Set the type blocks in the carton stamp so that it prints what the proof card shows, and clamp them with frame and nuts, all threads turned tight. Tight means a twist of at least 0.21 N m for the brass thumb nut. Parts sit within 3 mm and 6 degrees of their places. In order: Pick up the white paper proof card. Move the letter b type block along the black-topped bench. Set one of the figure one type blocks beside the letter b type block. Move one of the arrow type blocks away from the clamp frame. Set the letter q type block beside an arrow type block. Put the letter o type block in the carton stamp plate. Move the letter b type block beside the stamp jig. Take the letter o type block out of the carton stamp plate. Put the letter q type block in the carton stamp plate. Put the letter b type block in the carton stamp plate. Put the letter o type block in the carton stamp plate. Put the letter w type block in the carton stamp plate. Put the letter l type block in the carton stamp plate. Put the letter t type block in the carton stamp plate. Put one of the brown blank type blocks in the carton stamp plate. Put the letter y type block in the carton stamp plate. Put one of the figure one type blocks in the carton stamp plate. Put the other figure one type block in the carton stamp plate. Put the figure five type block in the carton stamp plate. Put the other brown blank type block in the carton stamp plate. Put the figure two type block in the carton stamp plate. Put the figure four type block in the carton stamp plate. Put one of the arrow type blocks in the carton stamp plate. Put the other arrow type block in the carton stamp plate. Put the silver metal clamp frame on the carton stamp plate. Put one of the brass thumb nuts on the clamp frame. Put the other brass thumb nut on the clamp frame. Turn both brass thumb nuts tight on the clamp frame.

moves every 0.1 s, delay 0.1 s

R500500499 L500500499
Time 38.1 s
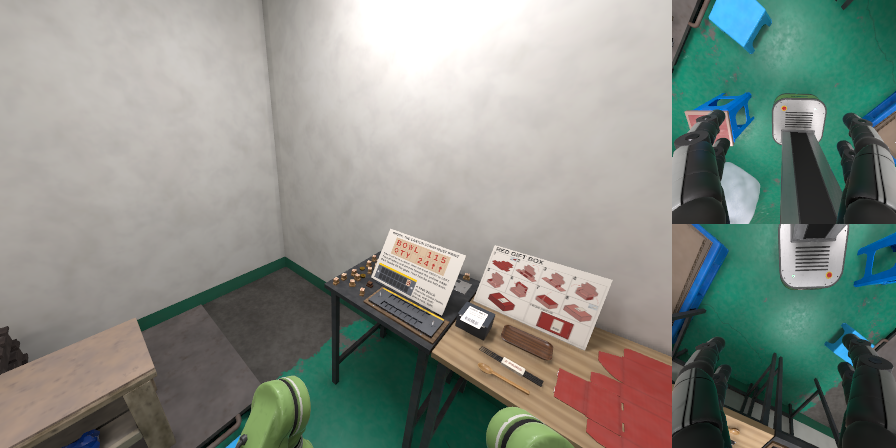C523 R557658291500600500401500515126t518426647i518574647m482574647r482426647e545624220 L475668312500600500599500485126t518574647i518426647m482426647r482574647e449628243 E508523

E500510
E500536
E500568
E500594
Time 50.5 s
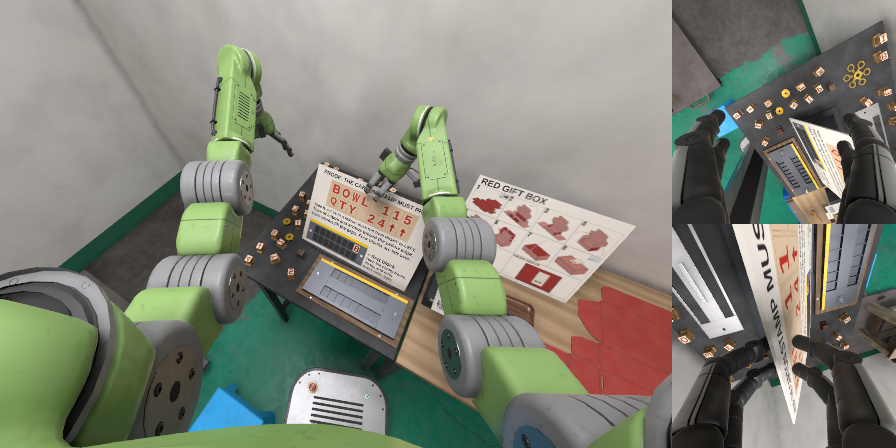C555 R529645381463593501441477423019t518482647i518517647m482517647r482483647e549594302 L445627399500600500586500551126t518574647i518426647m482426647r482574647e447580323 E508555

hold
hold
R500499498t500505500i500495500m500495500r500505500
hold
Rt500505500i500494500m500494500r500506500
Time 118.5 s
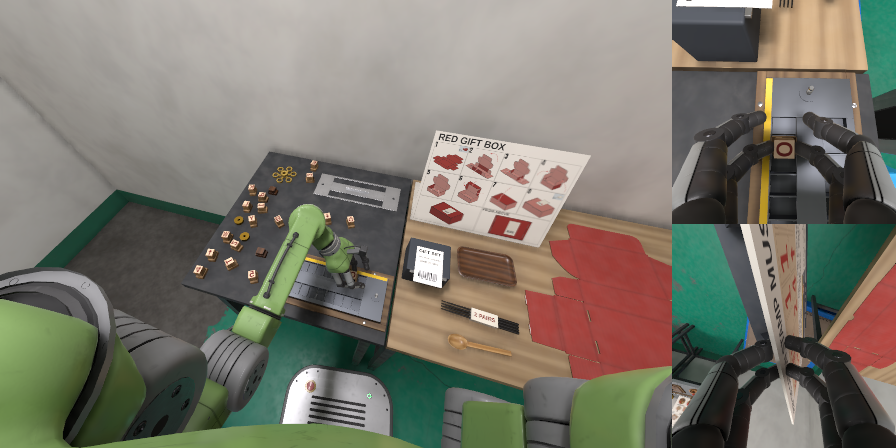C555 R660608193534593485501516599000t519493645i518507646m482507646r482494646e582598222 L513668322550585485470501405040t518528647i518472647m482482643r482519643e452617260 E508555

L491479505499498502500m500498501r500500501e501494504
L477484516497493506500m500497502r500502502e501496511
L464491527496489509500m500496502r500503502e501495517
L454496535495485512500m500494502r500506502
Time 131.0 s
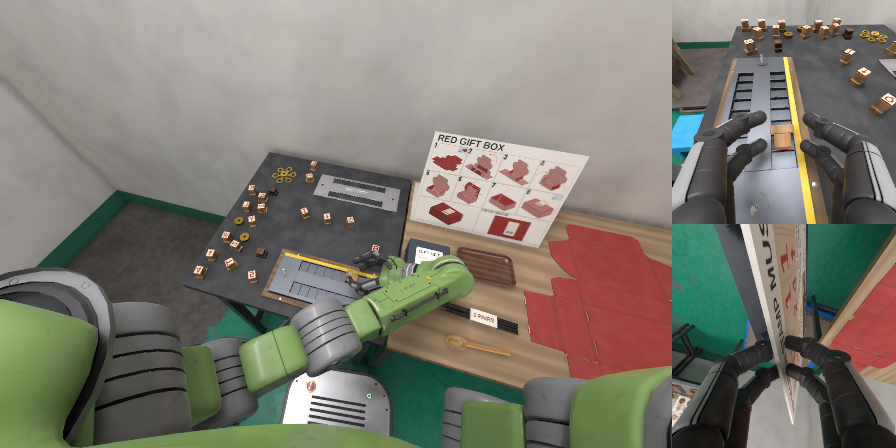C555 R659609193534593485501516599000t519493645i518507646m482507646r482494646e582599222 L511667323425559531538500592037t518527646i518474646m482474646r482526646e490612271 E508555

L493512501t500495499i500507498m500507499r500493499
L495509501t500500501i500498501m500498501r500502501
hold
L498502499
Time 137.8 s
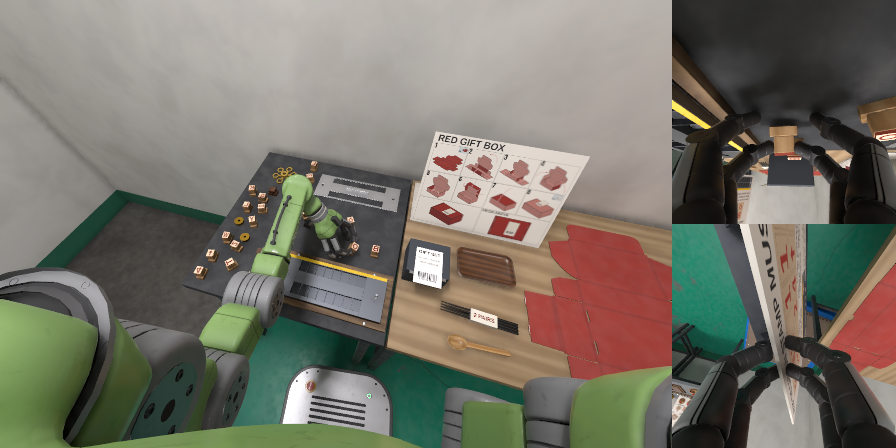C555 R660609192534593485501516599000t518493645i518507646m482507646r482494646e582599222 L507676351555580477539500592054t519536646i518465646m482482642r482519643e456621290 E508555

L498499499t500500501m500499502r500500502
L495490500t500495498i500512499m500501501r500498501
L493479502t500488497i500522497m500508499r500491498
L494469505499498502500i500522497
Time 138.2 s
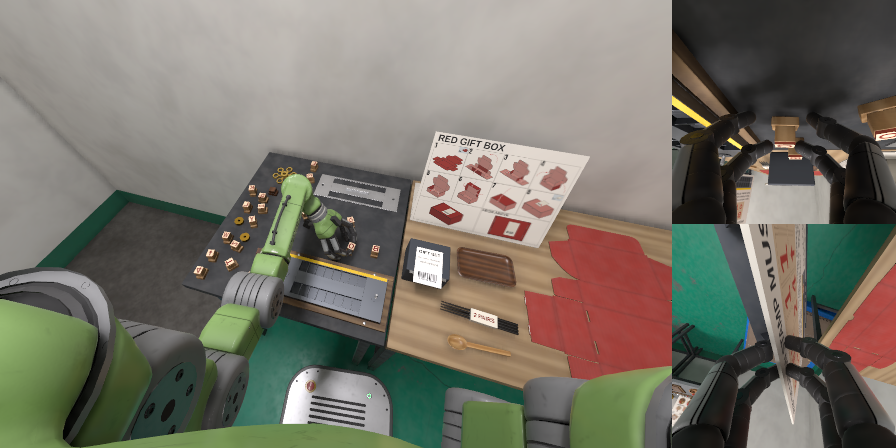C555 R660609192534593485501516599000t518493645i518507646m482507646r482494646e582599221 L506673351555580477539500592048t519530646i518466646m482481644r482520644e456620290 E508555

L497466508499496505500t500502501i500500501m500488503r500512503
L502477513499493510500i500492503r500515504
L506491517499490514500
L509497518499489515500t500503501
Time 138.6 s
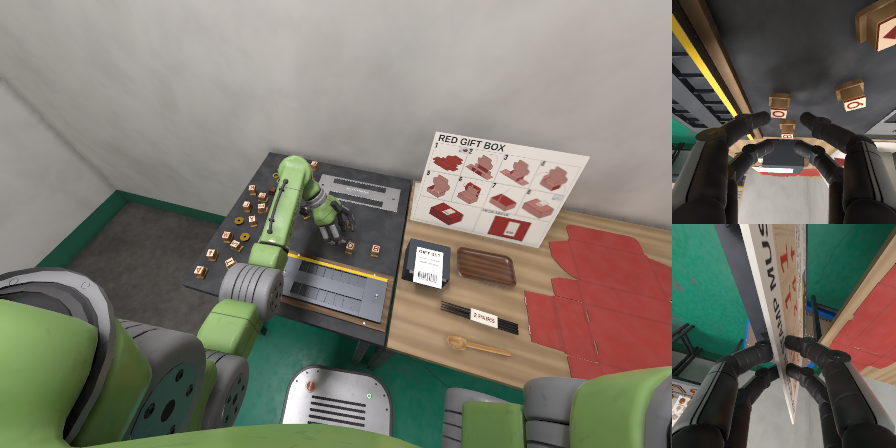C555 R660608192534593485501516599000t518493645i518507646m482507646r482494646e583599222 L506663356548586481530505595040t519528646i518473646m482474646r482526646e459614294 E508555

L509498519500488516500
L508499519501487516500
L508499518502487515500
L508500518503487515500
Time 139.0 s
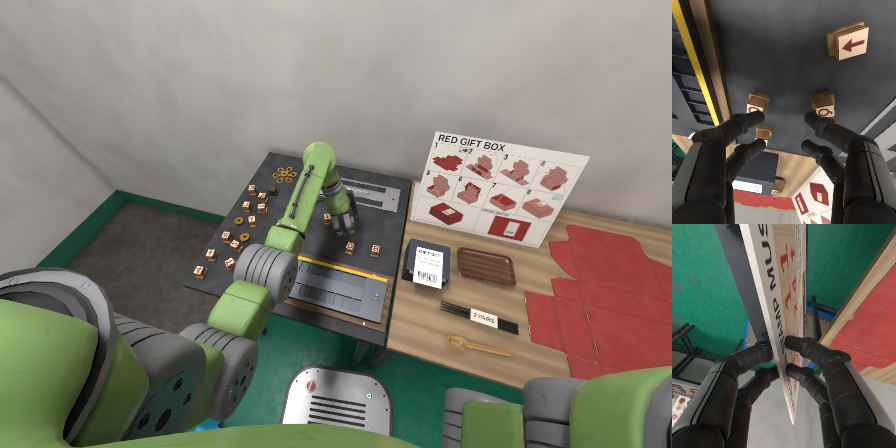C555 R660609192534593485501516599000t518493645i518507646m482507646r482494646e582599221 L509663365529595487510510599044t519530647i518470647m482470646r482529646e466608300 E508555

L508501518504487515500
L509506518504487514500
L508511517505488513500
L506512513504490510500
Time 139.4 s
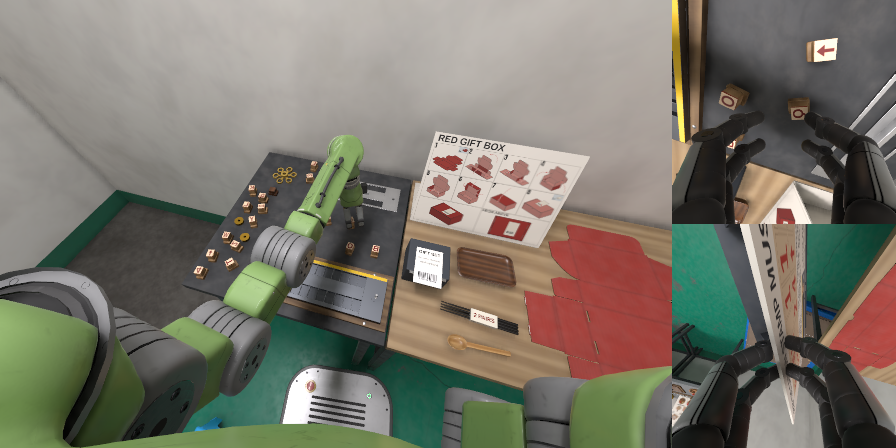C555 R660609192534593485501516599000t518493645i518507646m482507646r482494646e582599221 L513665373509600496489505599044t519530647i518470647m482470646r482530646e475603307 E508555

L503509509503493507500
L501504504503497504500
L499501500502499501500
hold
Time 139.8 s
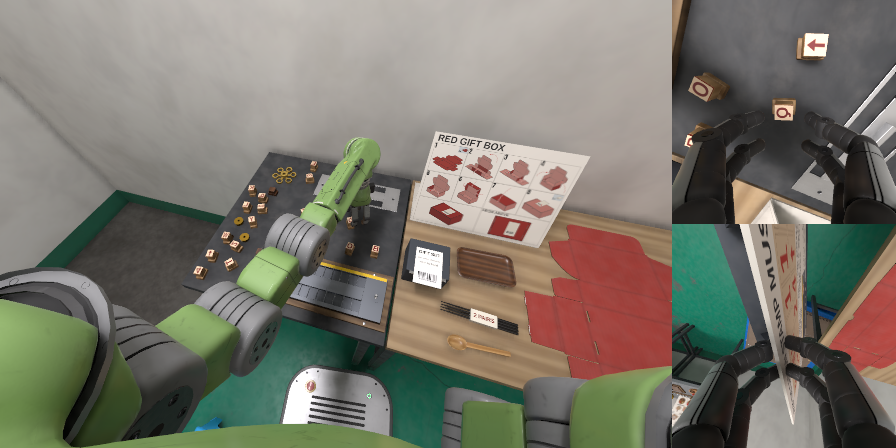C555 R659609192534593485501516599000t518493645i518507646m482507646r482494646e582599221 L515668377500600500481500598044t519530647i518470647m482470646r482530646e478602308 E508555

hold
hold
hold
L499507499t500495500i500505500m500505500r500495500
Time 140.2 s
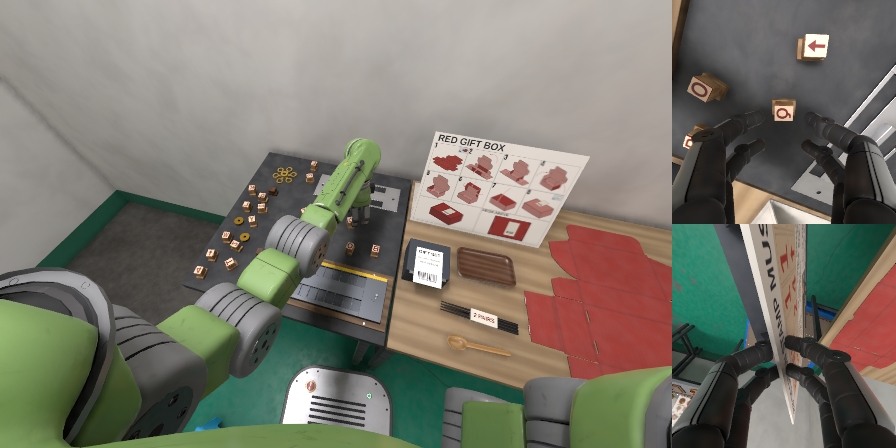C555 R659608192534593485501516599000t518493645i518507646m482507646r482494646e582599221 L514668377500600500480500598044t519530647i518470647m482470646r482530646e479602308 E508555

L499514498
L499514498t500495500i500505500
L499509499t500497499i500504499m500503499r500497499
L499505499t500493498i500511497m500510497r500490497
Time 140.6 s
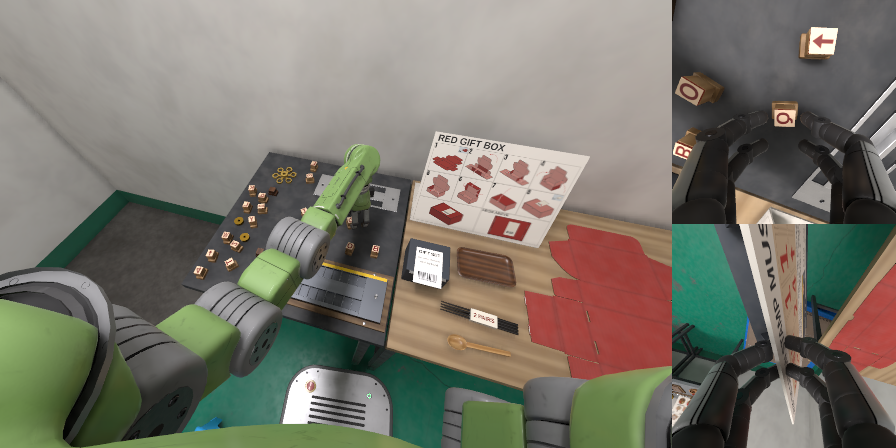C555 R659608192534593485501516599000t518493645i518507646m482507646r482494646e582599221 L515673376500600500480500598035t519525647i518474647m482474646r482525646e479604308 E508555

Lt500498500i500503500m500502500r500498500
Lt500496499i500506498m500506499r500494499
Lt500503501i500495501m500496502r500504502
Lt500503501
